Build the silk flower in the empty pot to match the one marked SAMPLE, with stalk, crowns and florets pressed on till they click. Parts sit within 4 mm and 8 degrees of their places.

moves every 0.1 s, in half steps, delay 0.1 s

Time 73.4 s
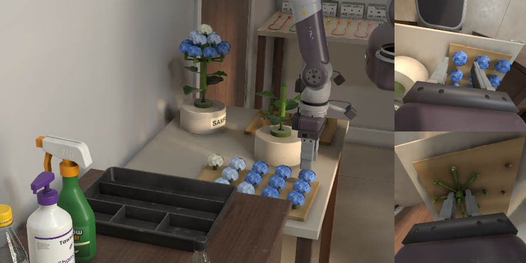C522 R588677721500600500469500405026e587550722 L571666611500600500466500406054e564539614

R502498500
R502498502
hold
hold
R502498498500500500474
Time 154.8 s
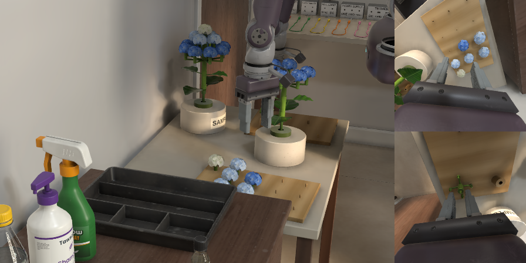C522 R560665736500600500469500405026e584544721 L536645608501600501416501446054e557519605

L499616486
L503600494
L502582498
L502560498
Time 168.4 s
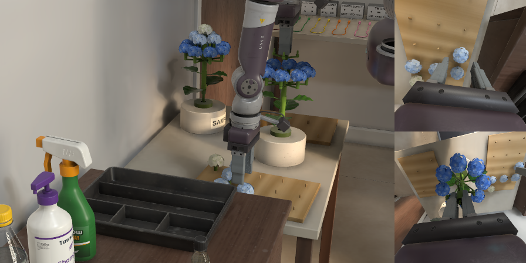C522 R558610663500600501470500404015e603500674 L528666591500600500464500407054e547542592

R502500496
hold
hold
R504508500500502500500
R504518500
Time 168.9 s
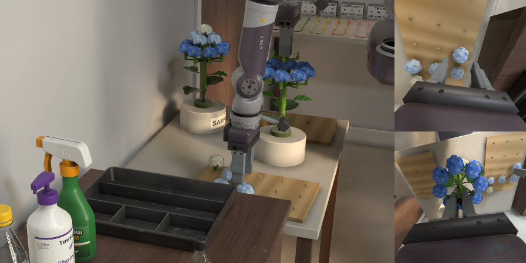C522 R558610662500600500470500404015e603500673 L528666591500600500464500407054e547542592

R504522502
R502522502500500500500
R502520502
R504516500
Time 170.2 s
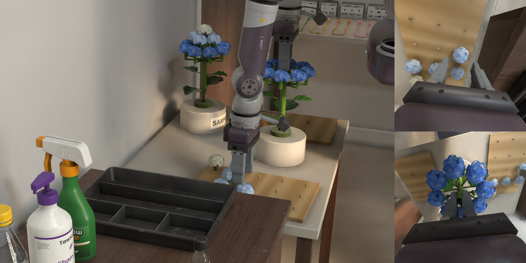C522 R559620662500600500470500405015e597506672 L528666591500600500464500407054e547542592

R502512500
R502504500
R502496500
R502494500
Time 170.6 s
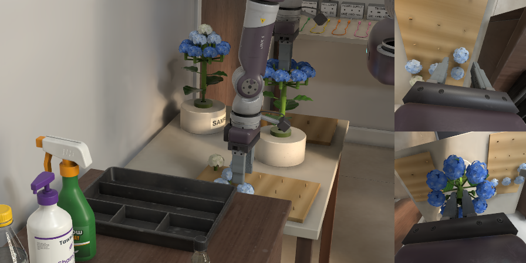C522 R559620662500600500470500405015e597506672 L529666591500600500464500407054e547542592

hold
hold
hold
R502498500
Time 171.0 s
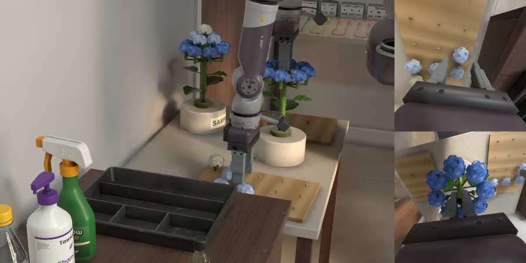C522 R559620662500600500470500405015e598506672 L528666591500600500464500407054e547542592

hold
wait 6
R502498500500500500510
hold
hold
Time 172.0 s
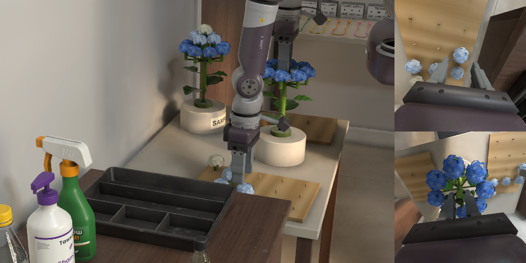C522 R558620662500600500470500405025e597506672 L528666591500600500464500407054e547542592

hold
hold
R504486502
R502464502
R502450500
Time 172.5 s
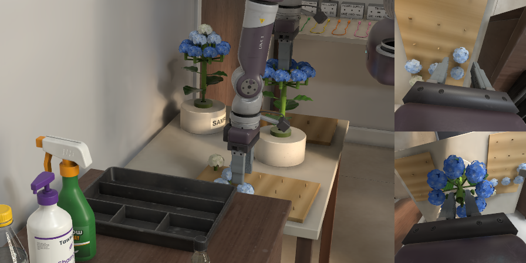C522 R559618662500600500470500405025e598505672 L528666591500600500464500407054e547542592

R504450500
R505462507
R506476519
R513490535
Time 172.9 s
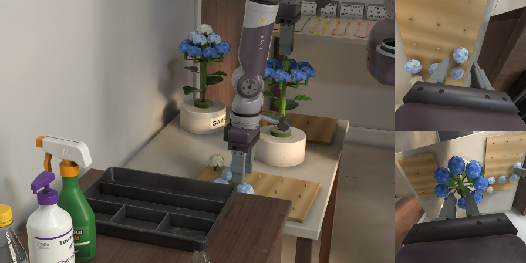C522 R559608663500600500470500405025e604500674 L529666591500600500464500407054e547542592

R521504556
R529516577 L502506502
R537526596 L502518500
R540532608 L504528498
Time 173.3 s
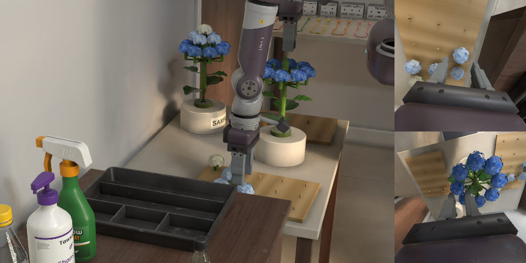C522 R563610676500600500470500405025e606498679 L528667591500600500464500407054e547542592

R539534610 L504534500498500500500
R540534606 L502532500
R538532600502500500500 L500524500
R532528584 L502514500
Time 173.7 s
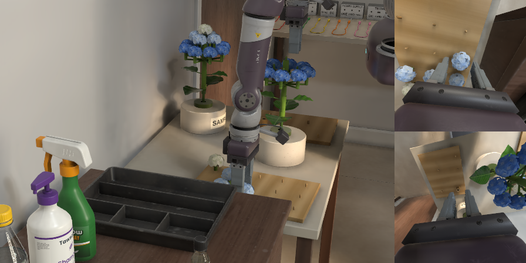C522 R571618700500600499470499405025e605500691 L528675590500600500464500407054e545549592

R524520561
R515510536
R507502515
hold
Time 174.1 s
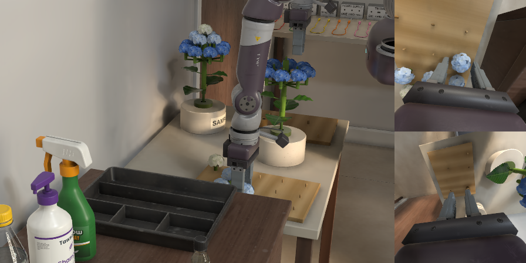C522 R575622712500600499470499405025e605503700 L529676591500600500464500407054e545551592

hold
L502498500500500500460
L502498500500500500460
L502498500500500500460
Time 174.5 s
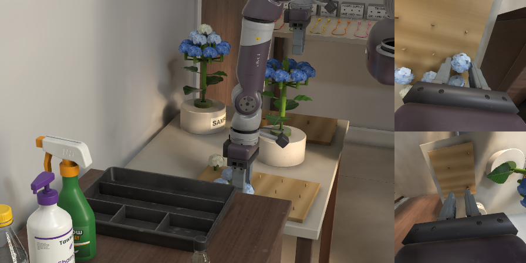C522 R575622712500600500470500405025e605503700 L529676591500600500464500407039e545551592

L502498500500500500490
L502498500500500500490
L502498500500500500490
hold
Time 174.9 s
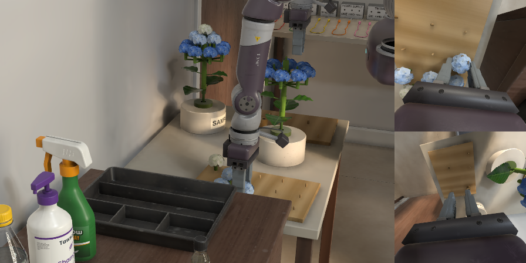C522 R575622712500600500470500405025e605503700 L529676590500600499464500407039e545551592

hold
hold
L502484500
L502462500
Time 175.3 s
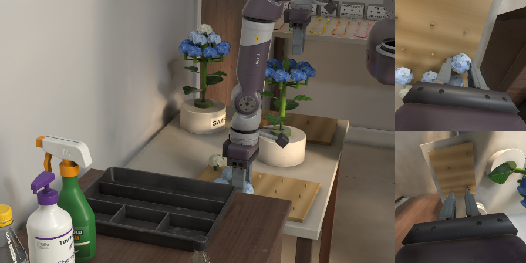C522 R575622712500600500470500405025e605503700 L529676590500600499464500407039e545551592

L502438500
L502418502
L505410511
L508412523
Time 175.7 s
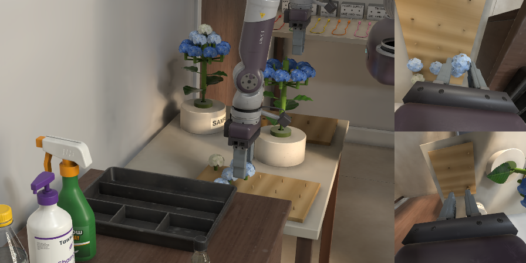C522 R575622712500600500470500405025e605503700 L529661591500600499464499407039e548539592

L514408544502498498500
L520404564
L524406581500498498500
L529410591500496498500
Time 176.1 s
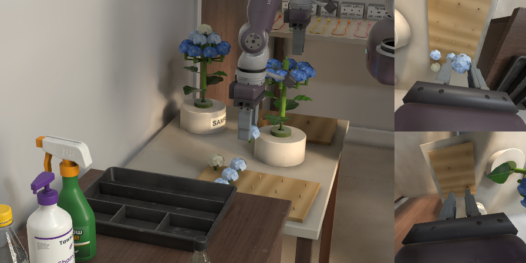C522 R575622712500600500470500405025e605503700 L532641602499600500465499406039e556521599

L532418600
L534424604502498498500
L536428608502498498500
L537432610502496496500
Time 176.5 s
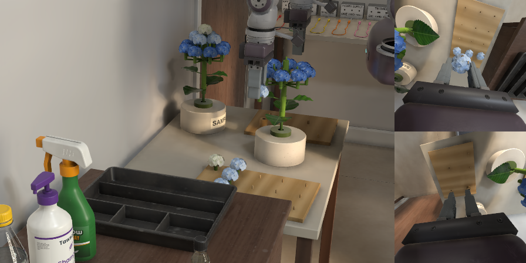C522 R575622712500600500470500405025e605503700 L538623624499600499467498406039e570507611

L535438612
L535440614504498498500
L536446606504498498500
L533456596502498498500
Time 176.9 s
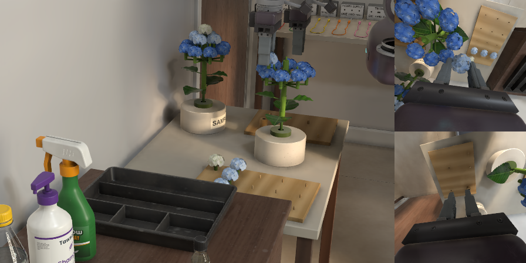C522 R575622712500600500470500405025e605503700 L545610648499600499469499405039e581501620

L527472577
L519490556
L511504533
L506514517
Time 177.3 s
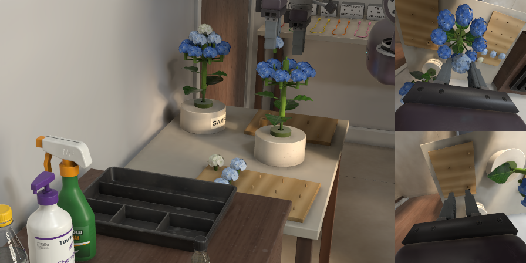C522 R575622712500600500470500405025e605503700 L550605663500600499470499405039e585500626

L504514504
L502506500
hold
hold
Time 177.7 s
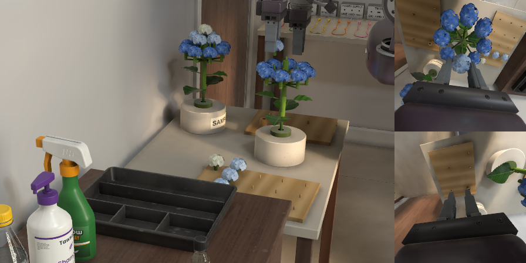C522 R575622712500600500470500405025e605503700 L550608664500600500470500405039e584502628

L501508494492500503500
L501518492485500507500
L502522496489500505500
L502522498
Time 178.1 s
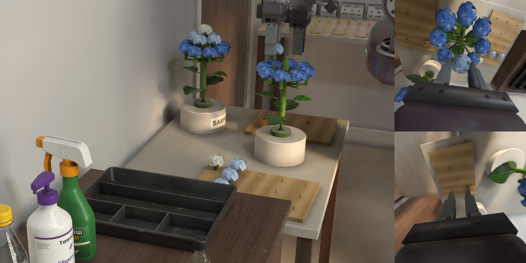C522 R575622712500600500470500405025e605503700 L550610664497600493470493405039e584504631

L502518498
R502498498 L502514496
L502508496
hold
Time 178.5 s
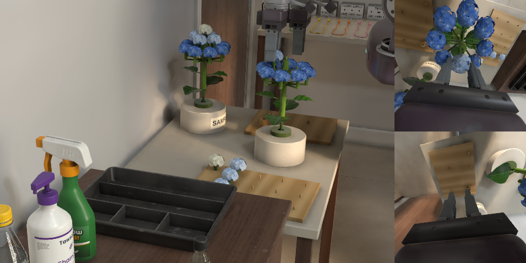C522 R575622712500600500470500405025e605503700 L550614664497600493470492405039e583506633

hold
L500504498
L500510498
L502514498
L502518498
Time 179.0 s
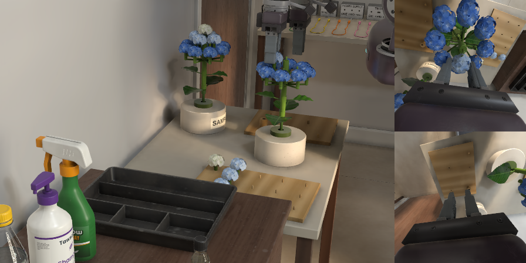C522 R575622712500600500470500405025e605503700 L550616664497600493470492405039e582507633

L502518498
hold
L502506498
L502498496
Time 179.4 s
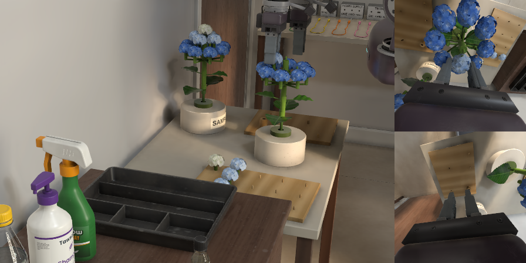C522 R575622712500600500470500405025e605503700 L550616664497600492470492405039e582507634

L502496498
hold
hold
hold
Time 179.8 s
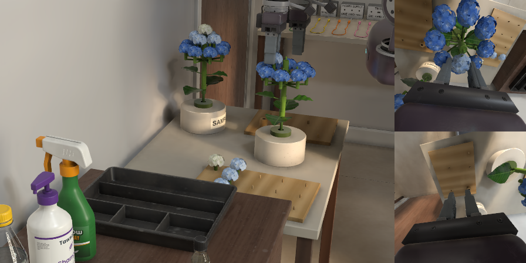C522 R575622712500600500470500405025e605503700 L550616664497600492470492405039e582507634

L502496498500500500515
hold
hold
L502498498
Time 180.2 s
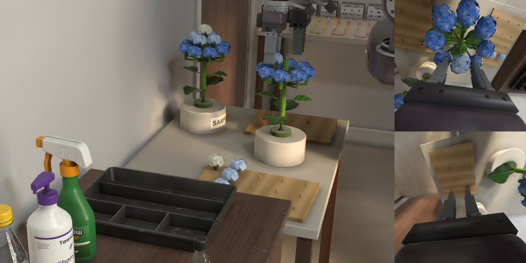C522 R575622712500600500470500405025e605503700 L550616664497600492470491405054e583507634

hold
hold
L502496498
L502478498
L502458498
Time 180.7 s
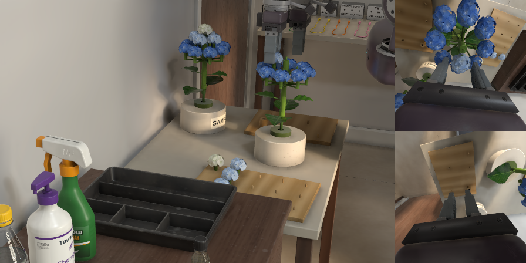C522 R575622712500600500470500405025e605503700 L550615664497600492470492405054e583507633

L500450496
L499452492500502498500
L495462485500506498500
L490476479500510500500
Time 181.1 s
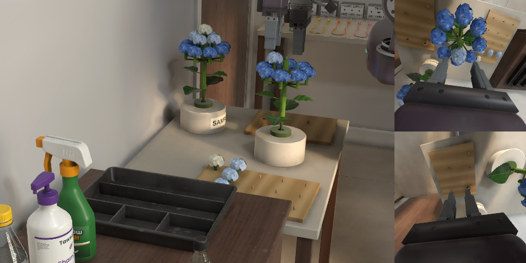C522 R575622712500600500470500405025e605503700 L549604663497600493469492405054e586502629

L481492464502514500500
L475506447502520498500
L465526430502532498500
L458544417504542498500
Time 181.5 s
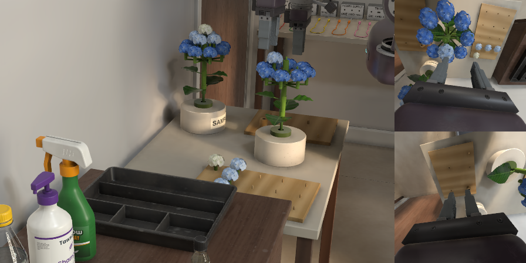C522 R575622712500600500470500405025e605503700 L545604654497600495456494410054e585500624

L455556409504552498500
L457560411504558498500
L459566411502562498500
L460566416502560498500
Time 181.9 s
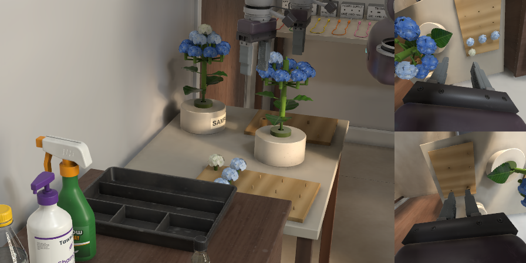C522 R575622712500600500470500405025e605503700 L535617635499600500424499436054e575504617

L462566420500560500500
L460568420500562502500
L462572422498562502500
L463578424498562504500
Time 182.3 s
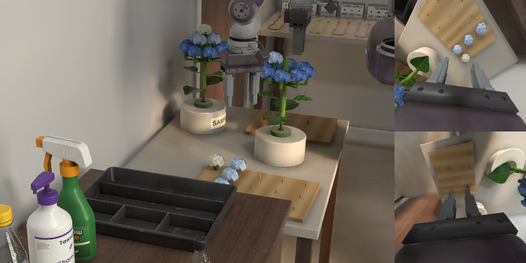C522 R575622712500600500470500405025e605503700 L527632617501600501403501477054e562513610

L465586426500558504500
L467592430500554502500
L473590445498546502500
L482584460498536504500
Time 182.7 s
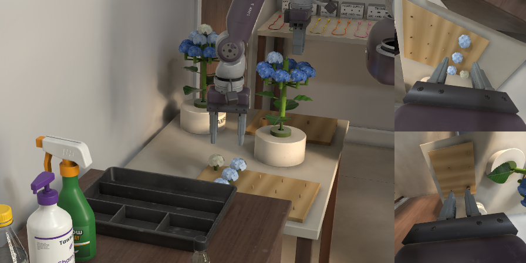C522 R575622712500600500470500405025e605503700 L519652602502600501402501520054e550530600

L490570477498524504500
L497550490498516502500
L500526496500508502500
hold
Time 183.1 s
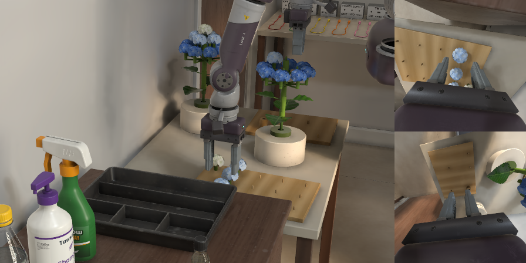C522 R575622712500600500470500405025e605503700 L517666597501600500407501536054e544544597

hold
hold
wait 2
L502500502
hold
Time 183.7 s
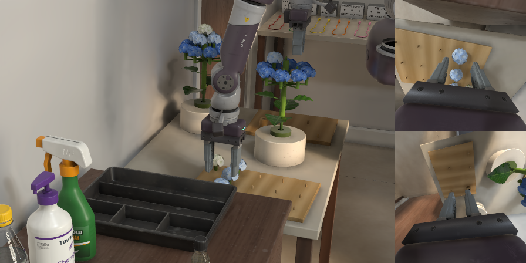C522 R575622712500600500470500405025e605503700 L517666597500600500407500536054e544545597

hold
hold
L502510500
L504522500
L504532500
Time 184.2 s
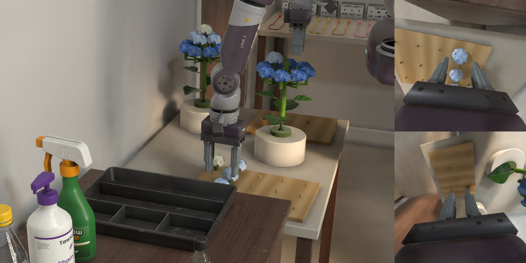C522 R575622712500600500470500405025e605503700 L517667597500600500407500536054e544546597

L504534500500500502500
L502530500
L502520500
L502510500
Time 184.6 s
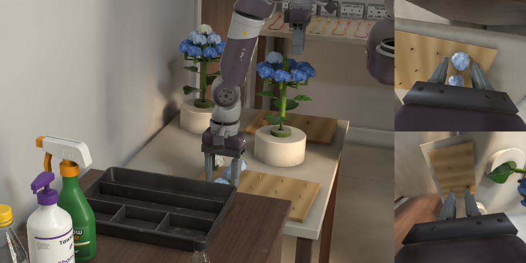C522 R575622712500600500470500405025e605503700 L517675597500600500407500536054e543552597

hold
hold
hold
L502498500500500500460
L502498500500500500460
